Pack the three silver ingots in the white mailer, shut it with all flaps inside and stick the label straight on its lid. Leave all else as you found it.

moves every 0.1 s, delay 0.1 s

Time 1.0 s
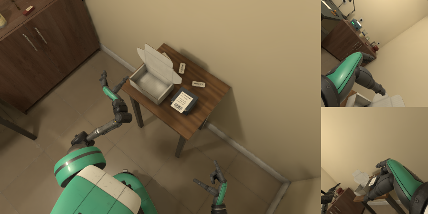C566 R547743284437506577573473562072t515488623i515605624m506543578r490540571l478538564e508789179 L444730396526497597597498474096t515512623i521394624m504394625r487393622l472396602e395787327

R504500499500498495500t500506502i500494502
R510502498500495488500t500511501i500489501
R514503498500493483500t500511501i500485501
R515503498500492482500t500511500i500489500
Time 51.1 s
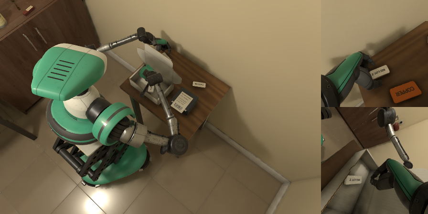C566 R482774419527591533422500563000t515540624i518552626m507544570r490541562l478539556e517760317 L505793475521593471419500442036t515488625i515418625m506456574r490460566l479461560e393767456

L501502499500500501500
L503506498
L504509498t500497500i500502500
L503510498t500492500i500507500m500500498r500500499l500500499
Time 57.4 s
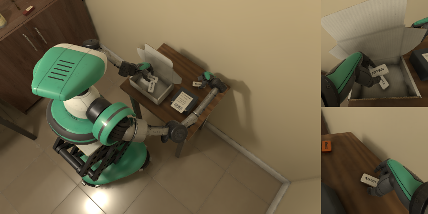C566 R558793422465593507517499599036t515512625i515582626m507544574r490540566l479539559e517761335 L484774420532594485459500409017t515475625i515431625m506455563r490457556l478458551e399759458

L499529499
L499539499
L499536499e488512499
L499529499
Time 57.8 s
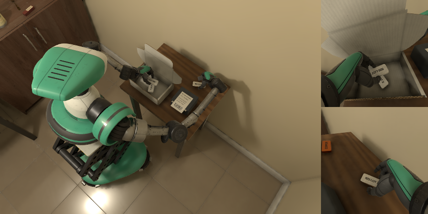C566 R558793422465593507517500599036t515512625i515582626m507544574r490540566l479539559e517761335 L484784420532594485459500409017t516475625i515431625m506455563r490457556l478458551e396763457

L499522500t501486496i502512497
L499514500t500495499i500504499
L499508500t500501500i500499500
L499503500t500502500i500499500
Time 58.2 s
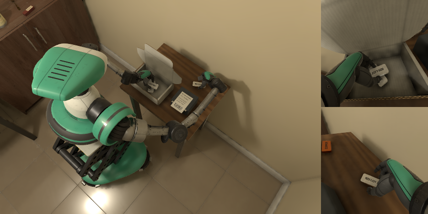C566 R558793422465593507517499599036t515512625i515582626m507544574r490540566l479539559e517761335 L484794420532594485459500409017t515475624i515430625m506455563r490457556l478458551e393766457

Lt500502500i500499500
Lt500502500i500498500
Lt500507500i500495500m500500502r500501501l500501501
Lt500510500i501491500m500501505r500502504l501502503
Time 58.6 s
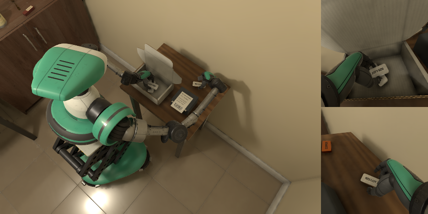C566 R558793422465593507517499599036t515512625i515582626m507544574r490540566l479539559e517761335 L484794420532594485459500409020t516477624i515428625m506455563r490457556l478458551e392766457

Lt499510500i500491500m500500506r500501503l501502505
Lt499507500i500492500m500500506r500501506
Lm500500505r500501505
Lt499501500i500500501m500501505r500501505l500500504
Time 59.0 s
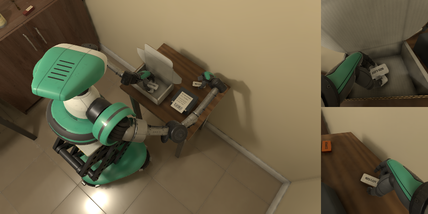C566 R558793422465593507517499599036t515512625i515582626m507544574r490540566l479539559e517761335 L483795420532594485459500409035t516487624i515419625m506456570r490459562l479461556e392766457

R500502500 Lt499494500i500504500m500501503
R500506500499501500500 Lt500488499i501511499m500500499r500500499l500500501
R501509501 Lt501482498i501517498m500500497r500500497l500500497
R501510501t501505499i501495499m500500499r500500499 Lt500484497i501515498m500500497l501500497
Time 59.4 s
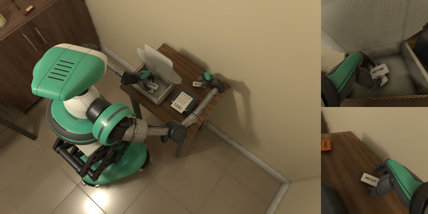C566 R558795422465593506518500598036t515512625i515582626m507544574r490540566l479539559e517761335 L483795420532594485459500409024t516480624i516426625m506456573r490460564l479461559e392766457

R500508500t500501500i500499500m499500500r499500500 Lt499509501i499493501m500500502r500500502l500500502
R499506499t500504500i500495500 Lt499512501i499491501m500500502r500500502l500500502
R500503500t500504500i500495500 Lt499513501i499490501m500500502r500500502l500500502
Lt499509500i500493500m500500501r500500501
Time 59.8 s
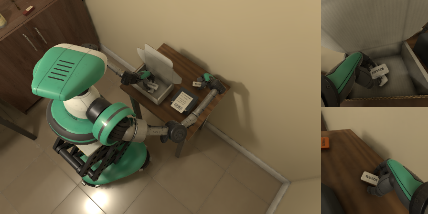C566 R558798422465593506518500598030t515515625i515578626m506544574r490540566l479539559e516762335 L483794420532594485459500409028t515483624i515424625m506456573r490460565l479461559e392766457

Rt500504500i500494500 Li500495500
Rt500504500i500495500
Rt500504500i500495500 Lt499500500i500499500
Rt500504500i500494500 Lt500499500
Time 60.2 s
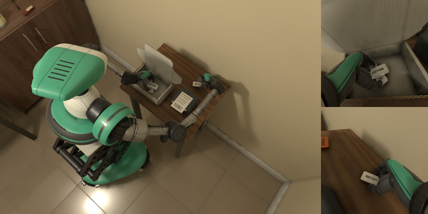C566 R558798422465593506518500598022t515521624i515572626m506544574r490540566l478539559e516762335 L483795420532594485459500409036t515489624i515419625m506457574r490460566l479461559e392766457

Rt500504500 Lt500498500i499500500
Rt500504500i500499500 Lt500497500i500501500
Rt500503499i500495499 Lt500496500i500502500
Rt500509498i501488497m501500498r500500498l500500498
Rt501516496i502482495m501500497r500500497l501500497 Lt500496500i500503500
Rt501517496i502481495m500500497 L500500500
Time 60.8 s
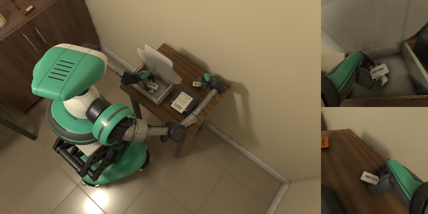C566 R558798422465593506518500598017t515524624i515568626m506544573r490540565l478539558e516762335 L483795420532594485459500409033t515486624i515420625m506457574r490460566l479461559e392766457

R500495499m500500497r500500497l501501497e498497503 L500496499t499497500i500503500e497505493
R500487499i503482495m500500497r500500497e495491505 L500488499e493507485
R500477500t502518496m500500497l500501498e494481506 L500480499500500499500t499500500e490503479
R498471500m500500497r500501497l500500498e494475507 L499474499t500501500e490498477
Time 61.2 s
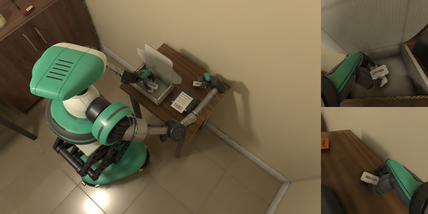C566 R559795422465593506518500598017t515524624i515567626m507544569r490540561l479540555e515761336 L484791420532594485459500409028t514483624i515423625m506457574r490460566l479461559e391768454

R499468500501500499500e494472506 L499472500e492494477
R499471500m500500497r500501497l500501498e494472506 L499474500i500499500e493490479
R500476500e494472506 L500477500e493487482
R499478500e494472507 L500479500e493486484
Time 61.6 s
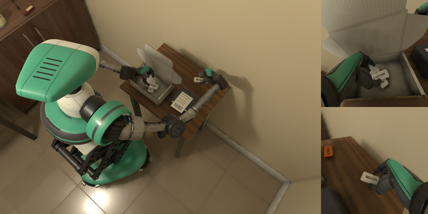C566 R558783422465594507518499598017t515524625i516567626m507544565r490541558l478541552e513751338 L484780419533593485459500409030t514484624i515423625m506457574r490460566l479461559e388766445

R499476500m500501498r500501498l500501499e494471507 L499478500e494485483
R499476500e494470507 L499478499e494484483
R500477499499500500500e495469507 L499477499e495484483
R500478499e495470507 L499478500e496485483
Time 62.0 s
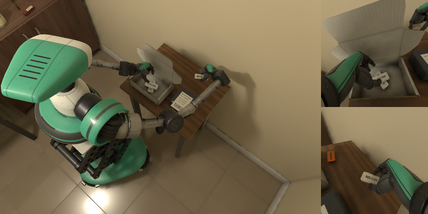C566 R558774422465594507518499598017t515524625i516567626m506545563r490542556l478542551e510739341 L484771420533593485459500409030t514484624i515422625m506457574r490460566l479461559e386760438

R500477500e495471506 L500479500e496486482
R499478500e495471506 L500479500e496486481
R499480500e495470507 L499481500e496487479
R499485500500500500500e494470508 L499485500e494488477
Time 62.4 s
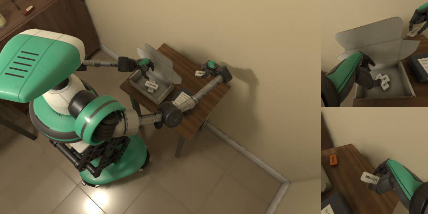C566 R558766422465593506518500598017t515524625i516567626m507545563r490542556l478542551e508727344 L484762420533593485459500409030t514484624i515422625m506457574r490460566l479461559e384754431

Re495481508 Le496496477
L499498500500500500500
L499502500e501506492
R501497501500500500500 L501498501500499500500e502502496
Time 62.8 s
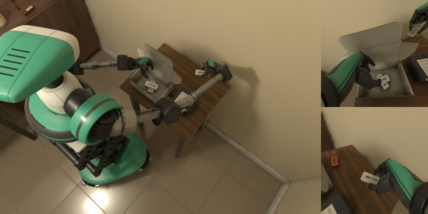C566 R558764422465593506518500598017t515524625i516567626m506545563r490542556l478542551e507720346 L483760420532593485459500409030t514484624i515422625m506457574r490460566l479461559e382751423

hold
hold
hold
B495496500
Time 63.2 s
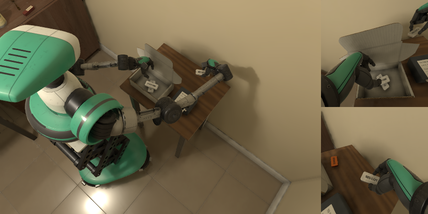C566 R558763422465593506518500598017t515524625i516567626m506545563r490542556l478542551e507719346 L484760420532593485459500409030t514484624i515422625m506457574r490460566l479461559e382752422

B488490501
Rt503518495r500501500 B479482502
B472476502
R500496495 L499497495 B467471502
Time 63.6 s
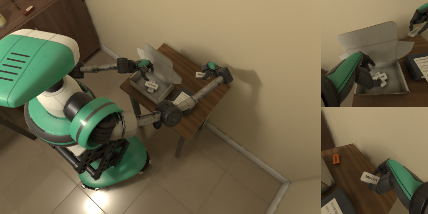C566 R558764416465593505517501598017t515524624i516568626m506545563r490543556l478542551e507719341 L484760413532593485460499408030t514484624i515422625m506457574r490460566l479461559e382752417

B465470502
B465470503
B468473503
B474478502
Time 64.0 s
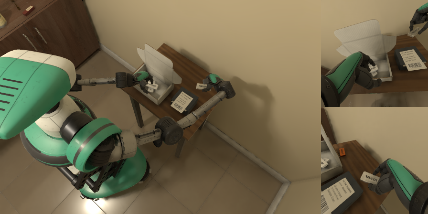C566 R558763398465593506517500599017t515524624i516568626m507545563r490543556l478542551e507719323 L483760394533593486460500408030t514484624i515422625m506457574r490460566l479461559e382752398

B482485501
B491492500
hold
hold
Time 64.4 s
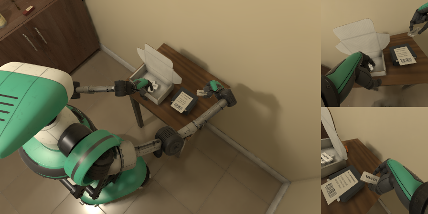C566 R558763389465593506517500599017t515524624i516568626m507545563r490543556l478542551e507719313 L483759386533593486461500408030t514484624i515422625m506457574r490460566l479461559e382752388

hold
hold
hold
hold
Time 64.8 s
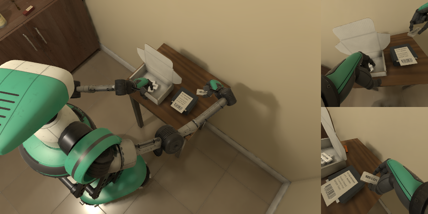C566 R558763390465593506517500599017t515524624i516568626m507545563r490543556l478542551e507719313 L483760387533593486461500408030t514484624i515422625m506457574r490460566l479461559e382752388

hold
hold
hold
hold
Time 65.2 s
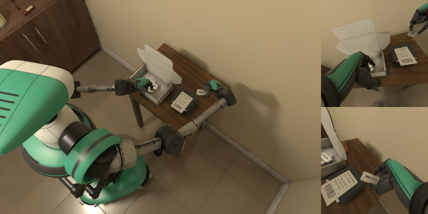C566 R558763390465593506517500599017t515524624i516568626m506545563r490543556l478542551e507719313 L483760387533593486461500408030t514484624i515422625m506457574r490460566l479461559e382752388

hold
Lt500505501i501494501m499500508r500500503l500500501
Lt500515501i503487501m499493527r499500521l502504509
Lt501519500i505478499m498468545r497480547l500495534
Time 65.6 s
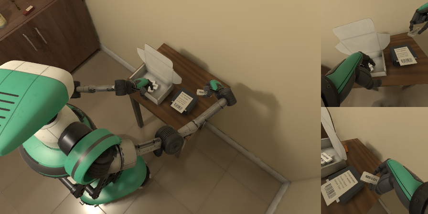C566 R558763390465593506517500599017t515524624i516568626m507545563r490543556l478542551e507719313 L483760387533593486461500408035t514487625i516418626m506457580r490461568l479461560e382752388

Lt501520498i504480498m499447539r496449550l495465547
Lt501514498i502489498m500454521r498436529l490437531
Lt500508498i501495499m499474504l493447508
Lt500503499m499486500l499473495
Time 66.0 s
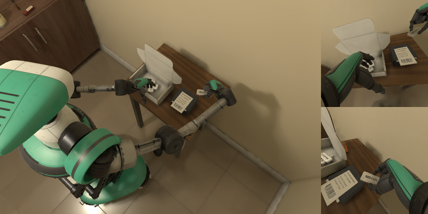C566 R558763390465593506517500599017t515524624i516568626m507545563r490543556l478542551e507719313 L483760387533593486461500408095t515510624i521396625m505405626r487404623l472414609e382752388

Lm499490500r500494499l501490495
Lm500494500l500494497
hold
R493494502498500500500 L494498507500500499500t500491501i500504501m500504499r500505500l500505503
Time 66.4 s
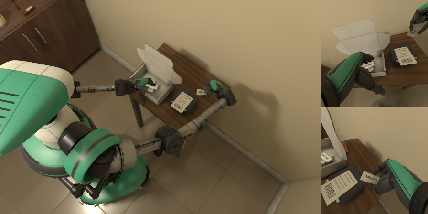C566 R558763390465593506517500599017t515524624i516568626m506545563r490543556l478542551e507719313 L483760387533593486461500408096t515512623i521394624m504394626r487394622l472398604e382752388

R476484509494501499500 L481496524499500497500t500485501i500510501m500510499r500511500l500509505e476498517
R459475513491503498500 L469494540498499495500t500485501i500513501m500512500r500512500l501509504e460497524
R447473510491506498500 L463492548497499494500t500487500i500512500m500513500r500512500l500509503
R444475503493509498500 L463492548497500494500t500486500i500512500m500513500r500512500l500511501
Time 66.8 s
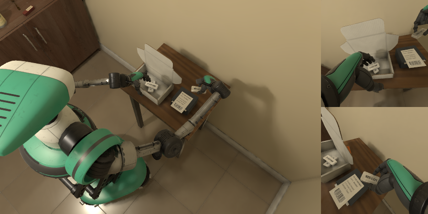C566 R547757393467594499519508598017t515524624i516568626m506545563r490543556l478542551e506724310 L476758397537592484461500408076t515496624i521407625m504405625r487406622l473408608e373751393

R444479497495511498500 L464492547498500495500t500486500i500512500m500512500r500512500l500511500
R445484498497512497500 L466494547498500495500t500487500i500512500m500512500r500512500l500508499
R445493504498512496500 L467497549498500494500t500490500i500512500m500512500r500512500l500509500e454487511
R444502512499511496500 L468500550497502493500t500491500i500512500m500512500r500512500l500511500e454484510
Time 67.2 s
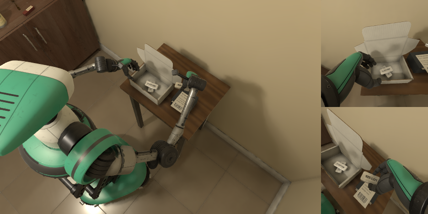C566 R524750393471596498535513593017t516524624i516568626m507545563r490543556l478542551e502734302 L462755417544588481461499408043t515480624i521422625m504422625r487422622l473422609e354749399

R445510517501510497500 L469503552497503493500t500493500i500511500m500511500r500511500l500506500e458482507
R447516520503509497500 L472504553497504493500t500498500i500502500m500501500r500505500l500503500
R452522522504507498500 L475506552498505493500t500501500i500502500m500501500l500501500
R456526524506503499500 L482506551497506493500t500500499i500502500m500501500r500502500l500502500
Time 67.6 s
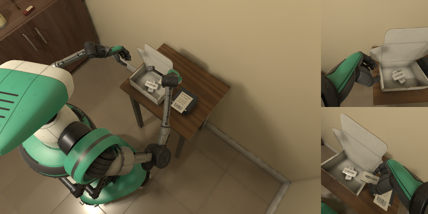C566 R503755400476597504548509587017t516524624i516568626m506545563r490543556l478542551e495742301 L450757438551582475456499410026t515473624i521432626m504431625r487433622l473431609e338742402

R463530528507499502500 L495505550496509492500t500492498i500506499m500504499r500502500
R468533532508495504500 L511503549495511491500t500498500i500502500m500503500
R474535536507493506500 L526502547494514490500t500498500i500502500m500501500
R480530532506493506500 L531501538494513491500t500503501i500499500
